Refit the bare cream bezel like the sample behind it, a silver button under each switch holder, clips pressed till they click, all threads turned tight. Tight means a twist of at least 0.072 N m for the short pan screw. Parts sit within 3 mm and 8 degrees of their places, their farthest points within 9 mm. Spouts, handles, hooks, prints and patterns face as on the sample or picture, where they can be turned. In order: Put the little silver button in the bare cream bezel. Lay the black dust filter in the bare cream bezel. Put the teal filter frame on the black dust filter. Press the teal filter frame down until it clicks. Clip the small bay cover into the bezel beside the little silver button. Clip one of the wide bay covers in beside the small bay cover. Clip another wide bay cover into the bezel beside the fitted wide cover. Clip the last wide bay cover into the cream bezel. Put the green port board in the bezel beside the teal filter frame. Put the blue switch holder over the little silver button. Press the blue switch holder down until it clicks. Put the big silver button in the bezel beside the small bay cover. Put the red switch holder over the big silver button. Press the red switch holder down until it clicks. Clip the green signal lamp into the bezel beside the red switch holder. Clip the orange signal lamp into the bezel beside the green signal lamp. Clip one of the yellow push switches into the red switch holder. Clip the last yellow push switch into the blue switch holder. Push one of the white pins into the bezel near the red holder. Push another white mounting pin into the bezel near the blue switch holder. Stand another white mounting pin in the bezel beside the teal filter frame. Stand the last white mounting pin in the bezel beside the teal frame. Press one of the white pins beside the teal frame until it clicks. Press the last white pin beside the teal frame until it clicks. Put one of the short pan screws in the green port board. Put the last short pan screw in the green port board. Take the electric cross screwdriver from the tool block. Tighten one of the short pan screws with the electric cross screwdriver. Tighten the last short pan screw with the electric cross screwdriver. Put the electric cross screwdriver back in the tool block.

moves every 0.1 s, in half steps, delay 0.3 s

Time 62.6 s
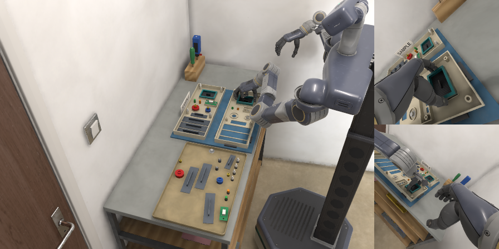C541 R620751666479597486402479500066t514506625i521587626m504587625r488588622l472589609e684766636 L566800637498600500595502468083t515501624i524404625m506404625r490457556l478458551e572760552

hold
L501498498t500488501i500506501m500505500
Lt499500500i500501500m500501500
Lt500501500i500498500m500499500
L500496497t500502500i500497500m500497500
Lt500503500i500496500m500496500
L500498497t500505500i500496500m500495500r500501502l500501501
Lm500497500r500503503l501503503
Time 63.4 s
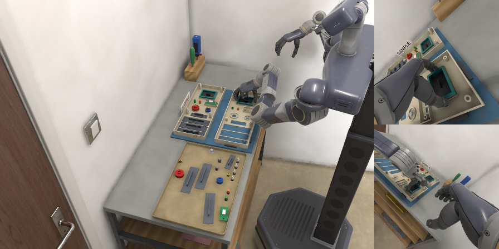C541 R620751666480597486402479500066t514506625i521587626m504587625r488588622l472589609e684766636 L566801637498600500595501468086t514504624i524403625m507403625r490457556l478458551e572760552

Lt501502500r500502506l500501504
L500496497r500501504l500501503
L500488497501500498500r500500503l500499504e492492504
L500478497501502496500r500500502l501501504
L500480497r500500502l501501504
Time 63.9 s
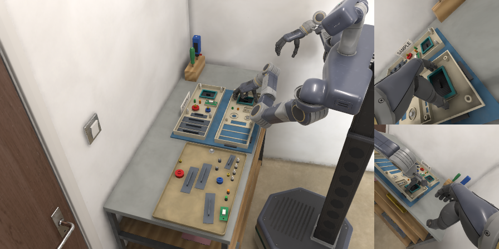C541 R620751666480597486402479500066t514506625i521587626m504587625r488588622l472589609e684766636 L566801637498600500595502468096t514509624i524398625m507397625r490460559l478460554e572760552

Lr500500502
L501496498r500500502
Lt500495500i500505500m500504500r500500502
Lt500488500i500513500m500512500
Lt500488500i500512500m500512500
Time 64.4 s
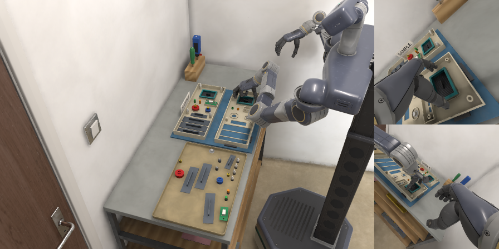C541 R620751666480597486402479500066t514506625i521587626m504587625r488588622l472589609e684766636 L566797637500600500594500467096t515509624i524398625m507397625r490460564l479461559e570759552

Lt500498500i499500500m500501500
Lt500488500i499506500m500506499r500500499l500500499
Lt500497500i500503500m500504500r500500501l500500501
Lt500488500i500506500m500506500r500500499l500500499
Lt500502500i501500500m500501501r500500501l500500501
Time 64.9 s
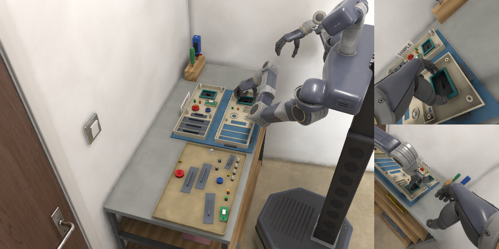C541 R620751666480597486402479500066t514506625i521587626m504587625r488588622l472589609e684766636 L566797637500600500594500467074t515498624i524409625m507408625r490460566l479461559e570759552

hold
L500502497i500499500m500499500
L500506497
L503510497l500500499
L503512497
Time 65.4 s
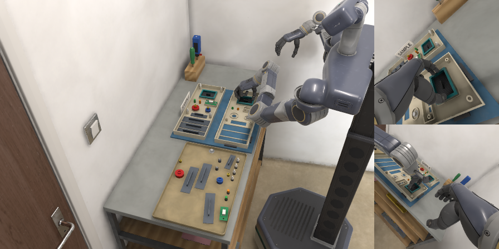C541 R620751666480597486402479500066t514506625i521587626m504587625r488588622l472589609e684766636 L566797637500600500594500467064t515492625i524413625m507412626r490460566l478461560e570759552

L504518495t500501500
L504522495
L504522495m500501501
L504522495
hold
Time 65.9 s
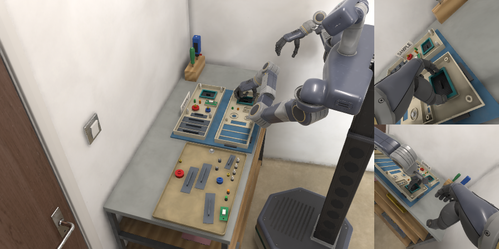C541 R620751665479597486402479500066t514506625i521587626m504587625r488588622l472589609e684766636 L566799637499600501594501467067t515494625i524412626m506412625r490460566l478461559e571759552

Lt501501500
L505522494
L505528494
L506532492
L508532494m501501502
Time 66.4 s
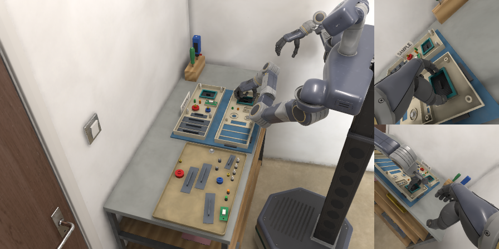C541 R620751665479597486402479500066t514506625i521587626m504587625r488588622l472589609e684766636 L566799637499600501595501467067t514494624i523412625m506412624r490460566l478461559e571759552

Lt502500500
Lm501501503
hold
L505528494
L502508494
L498484493t502495501i500504500m501505502
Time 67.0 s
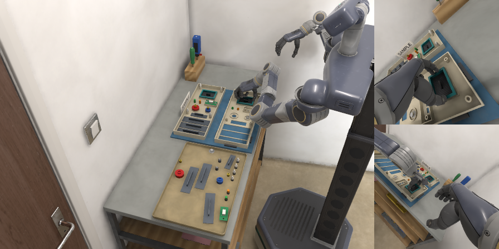C541 R620751665479597486402479500066t514506625i521587626m504587625r488588622l472589609e684766636 L566799637498600501595502468068t514494624i523412626m506412624r490460566l478461559e571759552

L492454475500502497500t500487500i500499500m500512500
L484430450m500512499
L481444421502502501500t499490500i500498500m500513499e465518452
L475468403t500491500m500513500e466530432
L471486395500502503500t500491500i500499500m500512500e473540420
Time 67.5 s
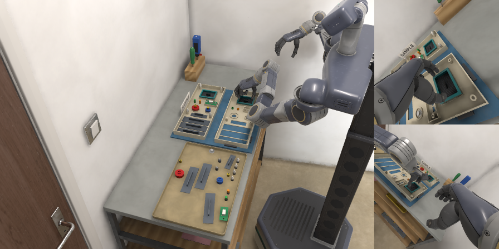C541 R620752666480597486402479500066t514506625i521587626m504587625r488588622l472589609e684766637 L565793634499600500594501467055t515486625i524413626m507420626r490460566l478461559e570759551

L471494395500504503500t500491500m500506500e484542413
L473500393i500500499m500503500e495542410
L473500393499502502500t501488496i500510500m499508497r500500498l501500499e506540406
L473500393500502503500t500499500i500503500m500503500r500499500l501500500e519540403
L470500393500502503500t500499500i500509500e531538401
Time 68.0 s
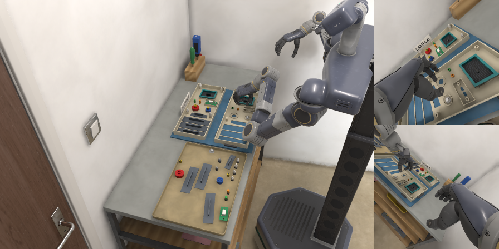C541 R620751666479597486402479500066t514506625i521587626m504587625r488588622l472589609e684766636 L558786608497600502593503464034t515472624i524411626m507436626r490460566l478461559e562768532

L470502393500504503500t499503502i500512500r500500501l500500501e549538402
L473502396t500499501e573538410
L476500404499502502500i500512500e610540435
L477500410500502503500t500499500i500512500e645534465
L479500417t501484495i499507499m499507497r500500498l500500499e671524503
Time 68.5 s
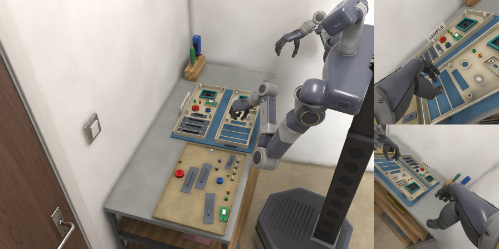C541 R620751665479597486402479500066t514506625i521587626m504587625r488588622l472589609e684766636 L549786579495600503592506462022t515469624i524425625m506439625r490460566l479461559e569779505

L479498425500502503500t499500500i500503500m500499500r499500500l501500500e671506545
L480500428t500504500i500502500m500498500r499500500l501500500
L479504419497502503500t500508502r500500501l500500501
L475508406499502504500
L474516397500502503500
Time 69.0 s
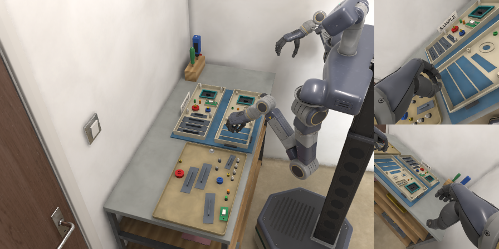C541 R620751665479597486402479500066t514506625i521587626m504587625r488588622l472589609e684766636 L543786557494600504591507460008t515462623i523437625m506441625r490460566l479461559e608787500

L473526399500502503500
L479536419500504503500
L487544450
L494536474
L499518489
